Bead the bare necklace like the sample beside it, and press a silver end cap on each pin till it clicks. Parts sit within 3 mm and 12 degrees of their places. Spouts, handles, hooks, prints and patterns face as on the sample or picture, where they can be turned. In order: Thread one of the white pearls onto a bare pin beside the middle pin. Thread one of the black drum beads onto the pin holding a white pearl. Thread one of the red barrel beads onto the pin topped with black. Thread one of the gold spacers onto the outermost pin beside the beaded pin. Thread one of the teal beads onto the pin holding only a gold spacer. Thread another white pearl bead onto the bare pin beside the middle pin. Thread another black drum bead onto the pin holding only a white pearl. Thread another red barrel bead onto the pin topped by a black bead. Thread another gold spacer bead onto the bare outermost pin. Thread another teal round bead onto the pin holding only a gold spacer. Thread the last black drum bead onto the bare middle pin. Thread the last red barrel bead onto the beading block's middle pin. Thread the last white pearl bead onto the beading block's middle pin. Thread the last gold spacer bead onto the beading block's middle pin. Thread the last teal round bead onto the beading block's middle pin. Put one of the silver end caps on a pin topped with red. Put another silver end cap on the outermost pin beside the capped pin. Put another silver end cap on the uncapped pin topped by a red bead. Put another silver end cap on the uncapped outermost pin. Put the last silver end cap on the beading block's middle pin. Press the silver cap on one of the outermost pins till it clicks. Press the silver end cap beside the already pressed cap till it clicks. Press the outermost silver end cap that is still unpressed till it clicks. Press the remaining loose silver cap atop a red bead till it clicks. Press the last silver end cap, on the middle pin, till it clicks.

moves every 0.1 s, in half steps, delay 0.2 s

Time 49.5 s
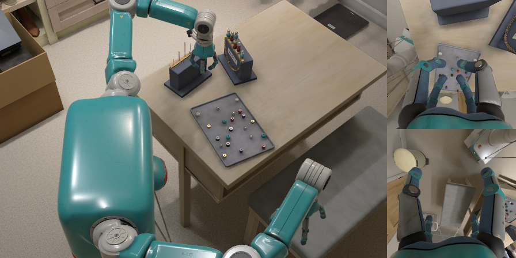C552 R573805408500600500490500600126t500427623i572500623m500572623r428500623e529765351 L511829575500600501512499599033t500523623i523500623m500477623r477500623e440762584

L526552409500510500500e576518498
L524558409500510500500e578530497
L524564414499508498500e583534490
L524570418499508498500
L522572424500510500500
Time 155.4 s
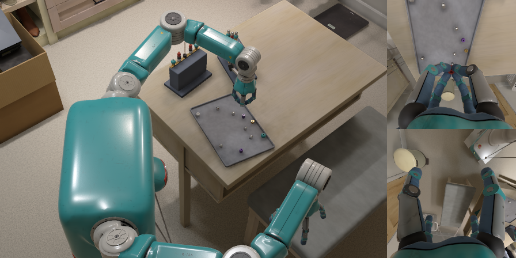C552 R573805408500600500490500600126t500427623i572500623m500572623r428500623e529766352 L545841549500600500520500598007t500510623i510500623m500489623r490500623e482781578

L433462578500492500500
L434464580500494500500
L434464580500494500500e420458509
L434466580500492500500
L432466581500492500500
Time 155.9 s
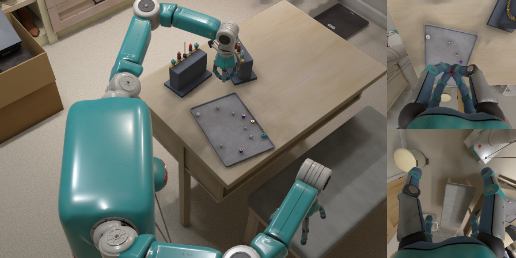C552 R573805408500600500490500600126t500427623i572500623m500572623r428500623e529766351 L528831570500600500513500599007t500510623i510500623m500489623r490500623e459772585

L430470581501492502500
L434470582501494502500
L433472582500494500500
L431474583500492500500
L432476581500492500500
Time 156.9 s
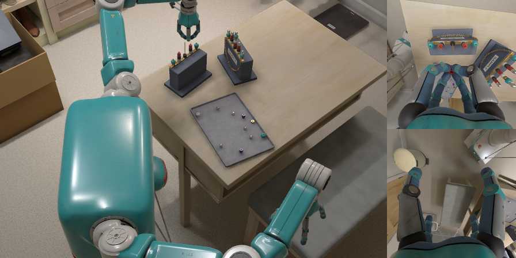C552 R573805408500600500490500600126t500427623i572500623m500572623r428500623e529765351 L493818612500600500498500600007t500510623i510500623m500489623r490500623e428757581

L491500509500496500500
L496500502
hold
hold
hold
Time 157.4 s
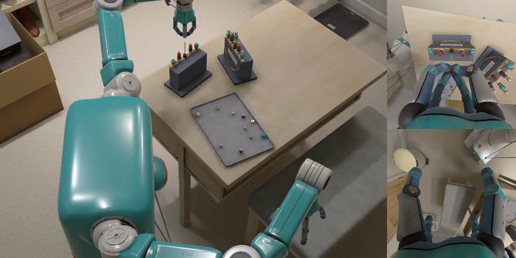C552 R573805408500600500490500600126t500427623i572500623m500572623r428500623e529765351 L491819615500600500496500600007t500510623i510500623m500489623r490500623e428757580

hold
L500514500
L498528501
L498528501
L497520499
L499514498
L499512498
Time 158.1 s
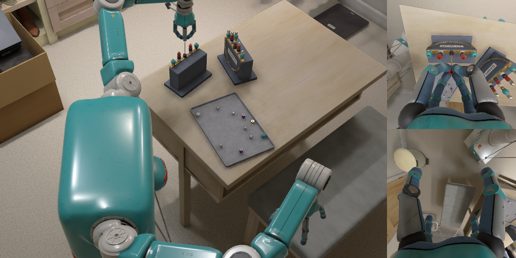C552 R573805408500600500490500600126t500427623i572500623m500572623r428500623e529765351 L491823615500600500496500600007t500510623i510500623m500489623r490500623e428757581

L500520500
L498530501
L498540501
L497548499
L497548499500498500500
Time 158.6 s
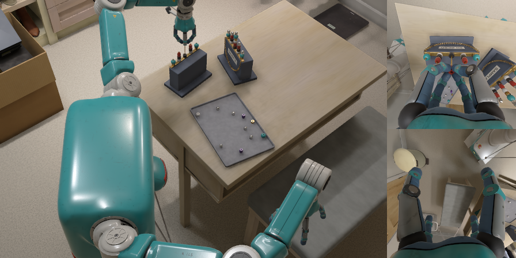C552 R573805408500600500490500600126t500427623i572500623m500572623r428500623e529765351 L491829615500600500496500600007t500510623i510500623m500489623r490500623e429758581

L499540498
L499526498
L500514500
hold
hold
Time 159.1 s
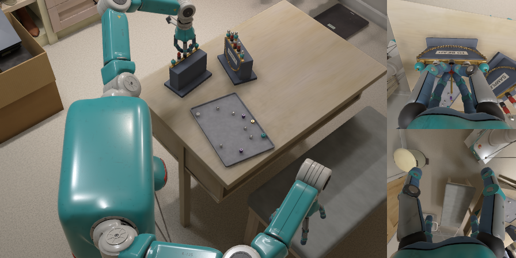C552 R573805408500600500490500600126t500427623i572500623m500572623r428500623e529765351 L491841615500600500495500600007t500510623i510500623m500489623r490500623e432760583

L497498499
hold
Lt500493496i490500495m500509495r510500495
Lt500498499i497500499m500503499r503500499
Lt500501500i501500500m500499500r499500500
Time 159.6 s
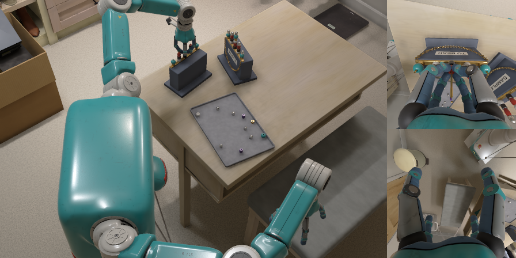C552 R573805408500600500490500600126t500427623i572500623m500572623r428500623e529765351 L491842615500600500495500600007t500510623i510500623m500489623r490500623e432760583

Lt500502500i502500500m500498500r498500500
L498496501t500503499i503500499m500497499r497500499
L498480501t500504500i504500500m500496500r496500500
L500462500t500508500i507500500m500493500r492500500
L499440498
L498426496500502500500e480494494
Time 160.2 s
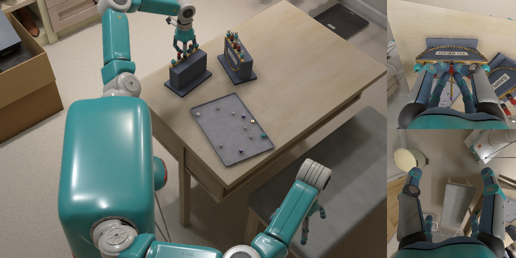C552 R573805408500600500490500600126t500427623i572500623m500572623r428500623e529765351 L491840615500600500495500600015t500514623i514500623m500486623r486500623e432760583

L503424479500506500500r498500500e479492492
L511438457500510500500
L518478430500514500500i501500500
L524516409500514500500
L525540402500512500500
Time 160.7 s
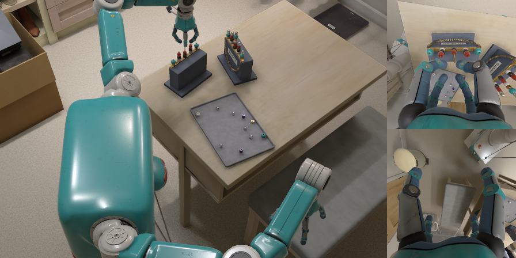C552 R573805408500600500490500600126t500427623i572500623m500572623r428500623e529765351 L492824610500600500499500600027t500521623i520500623m500480623r480500623e427757581

L525548407500512500500
L524556409498514501500
L523560412497514499500
L523566416499512498500
L521570422500512500500
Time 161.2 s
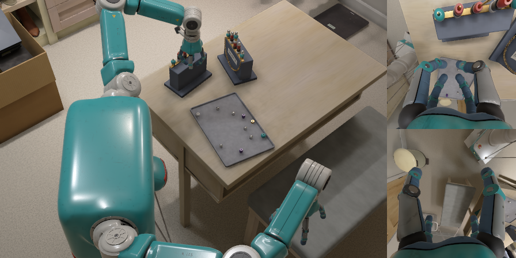C552 R573805408500600500490500600126t500427623i572500623m500572623r428500623e529765351 L499834586499600500512500599027t500521623i520500623m500480623r480500623e431758582

L519578427500514500500
L517582437500514500500
L513578452500512500500
L508566470499512498500
L502548486499510498500
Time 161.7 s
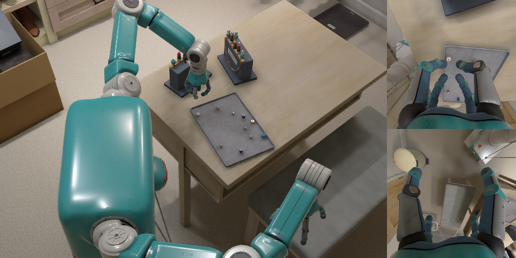C552 R573805408500600500490500600126t500427623i572500623m500572623r428500623e529765351 L505857564499600500525500597027t500521623i520500623m500480623r480500623e447771587

L500526496500506500500
L499510498500504500500e511502499
L498502501
hold
hold
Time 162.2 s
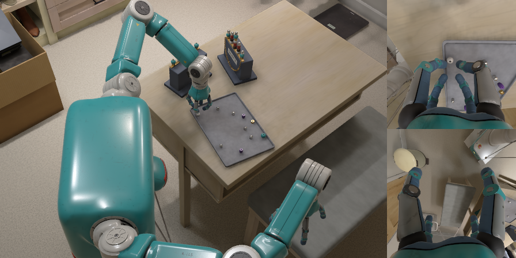C552 R573805408500600500491500600126t500427623i572500623m500572623r428500623e529765351 L506866561500600500531500595027t500521623i520500623m500480623r480500623e451775587

hold
hold
L495520498
L492542497
L497542499
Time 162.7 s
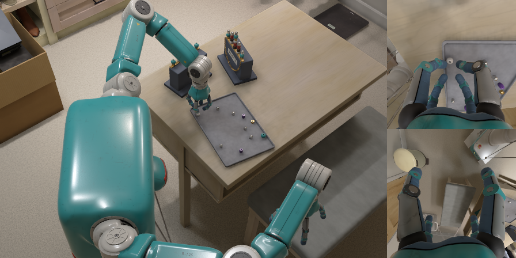C552 R573805408500600500490500600126t500427623i572500623m500572623r428500623e529765351 L506867561500600500532500595027t500521623i520500623m500480623r480500623e451774587

L505528502
L506516504
L504510503
L507506506
L511502506
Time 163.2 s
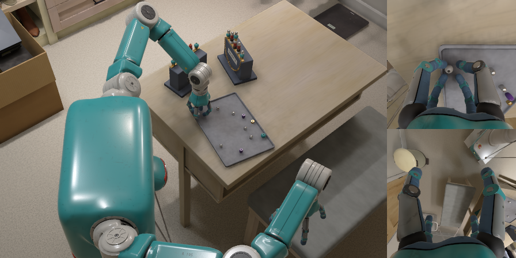C552 R573805408500600500490500600126t500427623i572500623m500572623r428500623e529765351 L507876561500600500532500595027t500521623i520500623m500480623r480500623e454779587

L514500507
L512498507
L506496504
L503496501
hold
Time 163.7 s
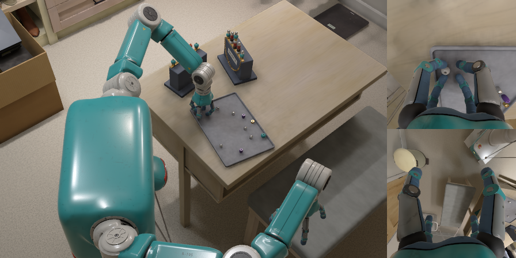C552 R573805408500600500490500600126t500427623i572500623m500572623r428500623e529765351 L510877563500600500532500595027t500521623i520500623m500480623r480500623e456781587

hold
Lt500502500i503500500m500497500r498500500
L500498500
Li502500500r498500500
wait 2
L497496499
L492496497
L487498495
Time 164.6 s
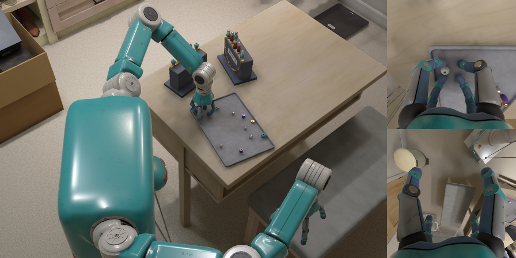C552 R573805408500600500491500600126t500427623i572500623m500572623r428500623e529765351 L510877563500600500532500595032t500523623i523500623m500477623r478500623e456781587

L489498496
hold
hold
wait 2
L495498498t500495500i495500500m500505500r505500500
L491500495
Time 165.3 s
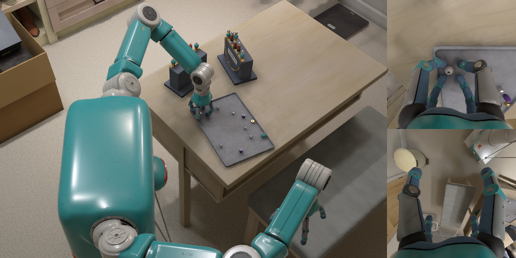C552 R573805408500600500490500600126t500427623i572500623m500572623r428500623e529765351 L508877562500600500532500595032t500523623i523500623m500477623r478500623e455781587

Lt500495500i495500500m500505500r505500500
Lt500495500i495500500m500505500r505500500
Lt500495500i495500500m500505500r505500500
Lt500495500i494500500m500505500r505500500
Lt500495500i494500500m500505500r506500500
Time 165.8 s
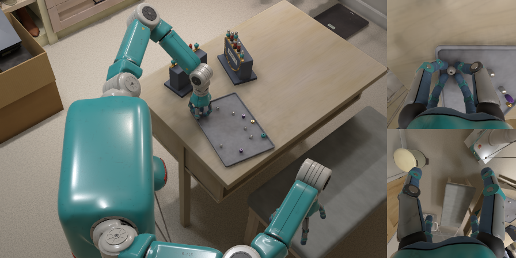C552 R573805408500600500490500600126t500427623i572500623m500572623r428500623e529765351 L507877562500600500532500595019t500515623i517500623m500483623r484500623e455780587

Lt500495500i494500500m500505500r506500500
L497498499t500498499i496500498m500503498r503500498
Lt500495497i491500495m500509495r508500495
Lt500491494i486500491m500513492r513500492
Lm500514492r514500492
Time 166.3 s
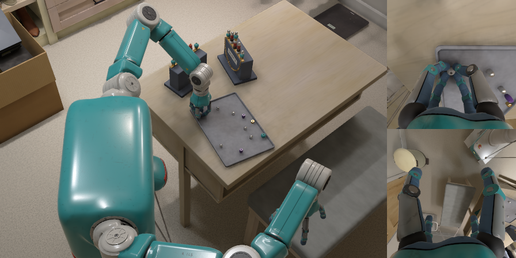C552 R573805408500600500490500600126t500427623i572500623m500572623r428500623e529765351 L507877562500600500532500595012t500512624i513500625m500486624r487500624e455780587

Lm500513493
L498494501r513500493
L498482501
L498466501
L499444503500494500500
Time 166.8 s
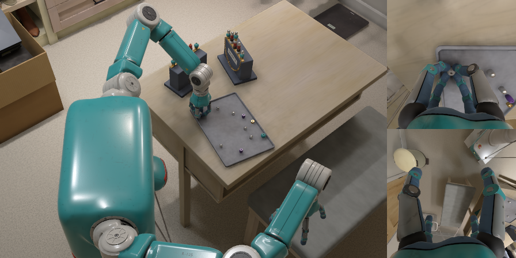C552 R573805408500600500490500600126t500427623i572500623m500572623r428500623e529765351 L507877562500600500532500595011t500511623i512500623m500487623r488500623e455780587

L495424509500490500500
L491410524500490500500
L486402540500490500500
L482406555500488500500
L480412565500488500500
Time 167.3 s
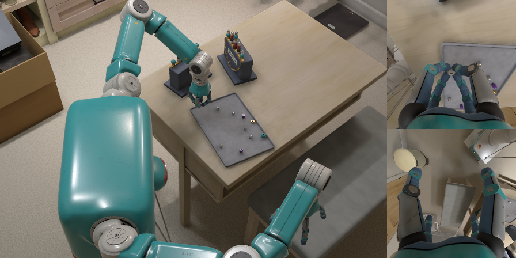C552 R573805408500600500490500600126t500427623i572500623m500572623r428500623e529765351 L506858566500600500525500597011t500511623i512500623m500487623r488500623e445768586

L477418573500488500500
L475422578500488500500
L473428583500488500500
L474434585500490500500e466488489
L473438588500490500500
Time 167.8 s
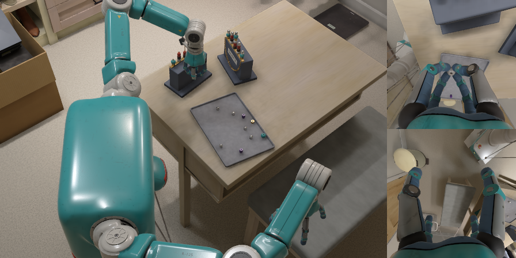C552 R573805408500600500490500600126t500427623i572500623m500572623r428500623e529765351 L501838582500600500515500599011t500511623i512500623m500487623r488500623e433759583

L471444589500488500500
L473454583501488502500
L477462575501488502500
L483476554500488500500
L487488539500490500500
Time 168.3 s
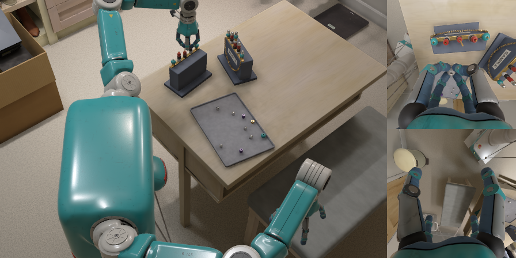C552 R573805408500600500490500600126t500427623i572500623m500572623r428500623e529765351 L493822607500600500504500600010t500511623i512500623m500487623r488500623e427757580

L492496521502492499500
L495500509502494499500
hold
L498500501500498500500
hold
